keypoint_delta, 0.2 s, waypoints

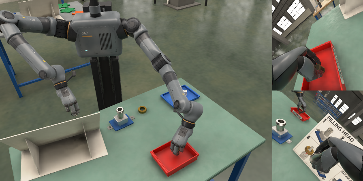R -350 797 851, 0 100 0, 55 0 -84, 23, tips 17 25 123, 25 66 124, 6 64 124, -14 43 57. L 176 911 680, 2 100 -1, 58 0 81, 17, tips 17 -28 123, 25 -62 125, 6 -62 124, -14 -43 56. Base. Camera 960, -2 62 79, 100 3 0

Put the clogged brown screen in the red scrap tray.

R500499500508501488492501513t502518495i499492498m500491496r500500500 L500503501492500488509500512t503482495i499510497m500508497r500500500 B500500500
